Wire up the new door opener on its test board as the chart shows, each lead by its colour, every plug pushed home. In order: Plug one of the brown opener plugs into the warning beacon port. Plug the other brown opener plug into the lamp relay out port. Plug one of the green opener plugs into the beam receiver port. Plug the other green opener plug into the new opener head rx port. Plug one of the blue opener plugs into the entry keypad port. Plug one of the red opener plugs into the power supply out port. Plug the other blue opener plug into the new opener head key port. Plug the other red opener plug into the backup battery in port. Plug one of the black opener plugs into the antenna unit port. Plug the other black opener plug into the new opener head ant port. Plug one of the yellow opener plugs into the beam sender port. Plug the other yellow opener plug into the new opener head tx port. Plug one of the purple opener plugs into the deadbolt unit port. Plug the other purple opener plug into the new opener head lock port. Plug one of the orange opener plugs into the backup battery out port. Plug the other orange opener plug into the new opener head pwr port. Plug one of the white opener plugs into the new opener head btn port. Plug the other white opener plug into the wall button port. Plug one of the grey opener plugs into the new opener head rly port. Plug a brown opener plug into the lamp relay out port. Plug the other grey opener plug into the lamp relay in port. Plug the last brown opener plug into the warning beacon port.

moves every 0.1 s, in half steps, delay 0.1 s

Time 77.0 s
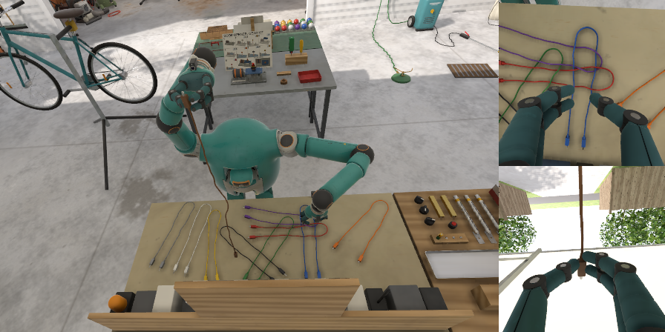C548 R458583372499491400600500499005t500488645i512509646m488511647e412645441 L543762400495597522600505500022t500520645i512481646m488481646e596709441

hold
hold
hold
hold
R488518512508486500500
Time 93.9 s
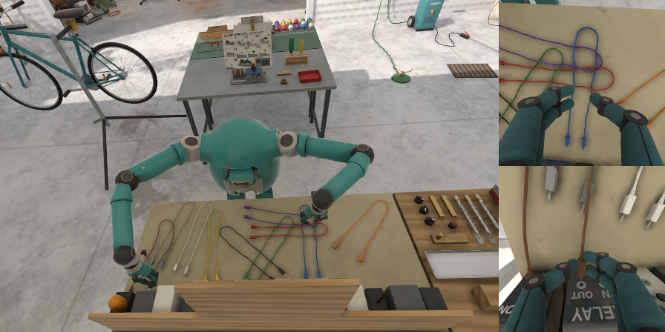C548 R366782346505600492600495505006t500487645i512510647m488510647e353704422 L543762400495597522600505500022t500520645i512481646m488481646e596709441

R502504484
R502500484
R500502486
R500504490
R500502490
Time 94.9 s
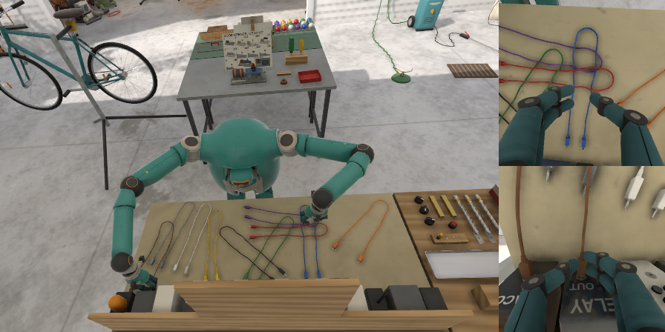C548 R366783339506600492600495508006t500488644i512510647m488511647e358709416 L543762400495597522600505500022t500520645i512481646m488481646e596709441

hold
R500500496
R500500502t500519491i500484493
R500502504t500513494i500490495m500489495
Rt500502498i500501498m500500498
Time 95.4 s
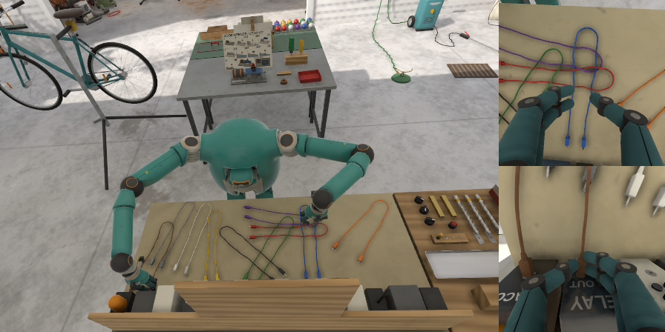C548 R366783340506599491600495508006t500487644i512510647m488511647e357708418 L543762400495597522600505500022t500520645i512481646m488481646e596709441

Rt500494501i500508500m500507500
Rt500492501i500509500m500508500
Rt500492502i500508501m500508501
Rt500496501i500504500m500504500
Rt500499500i500501500m500501500
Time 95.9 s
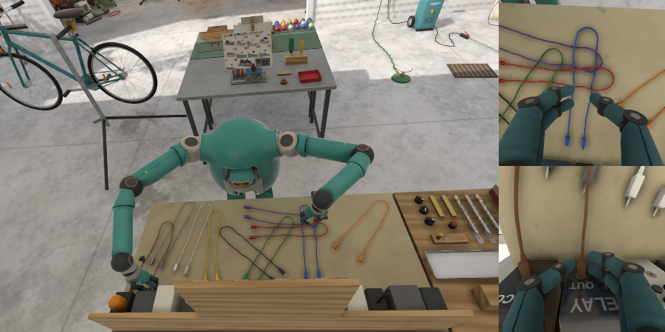C548 R366783340506599491600495508023t500480646i512519646m488519647e356708418 L543762400495597522600505500022t500520645i512481646m488481646e596709441

hold
Rt500501500
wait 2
R500480506e496484504
R500460514e490468514
R503454538
R511460562502500500500
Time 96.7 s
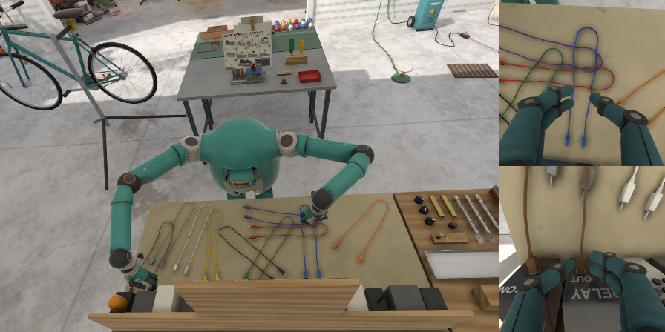C548 R366776344506599491600495508022t500480646i512519646m488519647e353702422 L543762399495597522600505500022t500520645i512481646m488481646e596709441

R541470571506502500500
R575476567510502500500
R597482554512502500500e508474502
R607486544512504500500e524474486
R611488544512504500500e532476477
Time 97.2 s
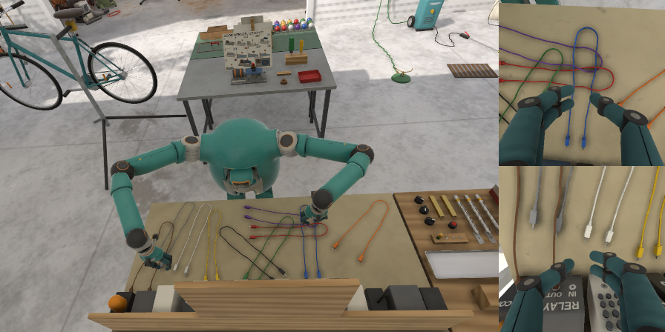C548 R387770361505600498600495505022t500480646i512519646m488519647e351694427 L543762400495597522600505500022t500520645i512481646m488481646e596709441

R609486544512502500500
R607488544514502500500
R607486542512502500500
R609486542512502500500e551482467
R609486542512504500500e559478467
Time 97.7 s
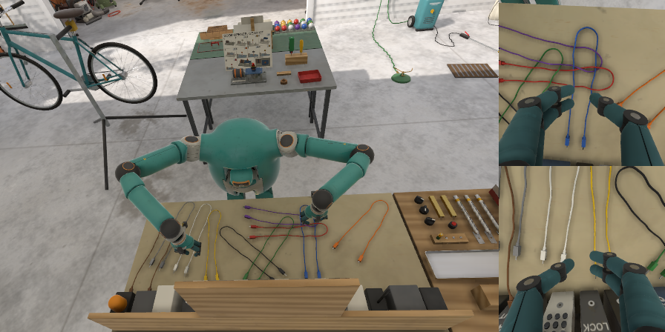C548 R417766373505599509600495502022t500480646i512519646m488519647e363689419 L543762400495597522600505500022t500520645i512481646m488481646e596709441

R607486542512504500500
R607488544512502498500
R603488542512502498500e564492471
R593488538512504500500e566490475
R572490529508502500500
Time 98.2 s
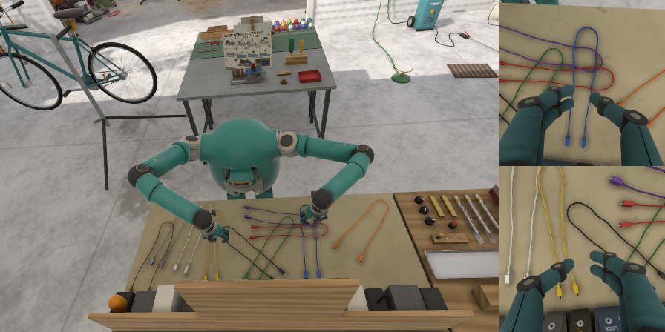C548 R445763385505598520600495498022t500480646i512519646m488519647e380686411 L543762400495597522600505500022t500520645i512481646m488481646e596709441

R552494519506502498500
R526498512
hold
hold
hold
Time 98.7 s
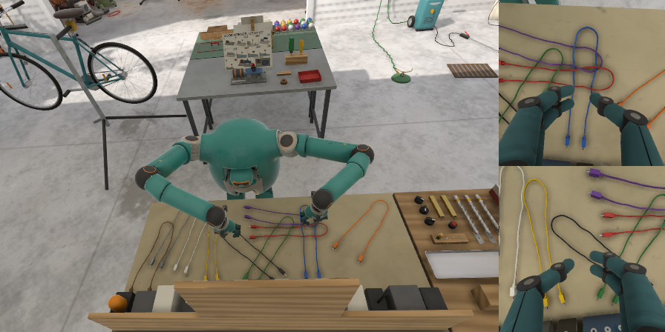C548 R452762388506597522600495497022t500480646i512519646m488519647e385686409 L543762400495597522600505500022t500520645i512481646m488481646e596709441

hold
B500502500
B500506500
B500512500
B500518500
B500524501
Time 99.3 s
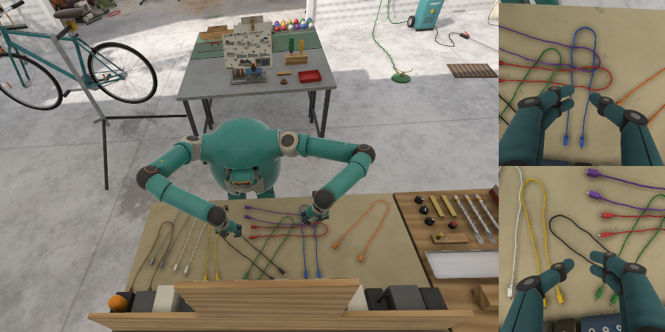C548 R456762388506597522600494497022t500480646i512519646m488519647e390686409 L546762400495597522600505500022t500520645i512481646m488481646e601709441

B500528501
B500532500
B501534500
B501534500
B500533501
